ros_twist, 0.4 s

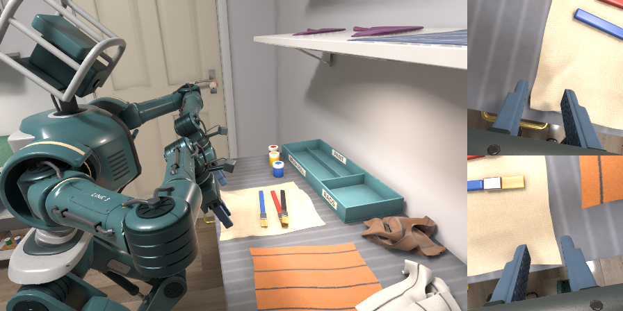R 380 -136 61, 42 2 -91, 0 -100 -2, 34. L 391 89 59, 42 0 -91, 1 -100 1, 37. Base. Camera 345 -774 498, 9 92 -39, 99 -13 -7

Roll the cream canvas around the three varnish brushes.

right_twist: {linear: {x: 0.017, y: 0.006, z: 0.001}, angular: {x: -0.03, y: 0.04, z: 0.13}}
right_gripper: {position: 0.034}
left_twist: {linear: {x: 0.018, y: 0.004, z: 0.006}, angular: {x: 0.04, y: 0.03, z: -0.17}}
left_gripper: {position: 0.037}
cmd_vel: {linear: {x: 0.000, y: 0.000}, angular: {z: 0.000}}
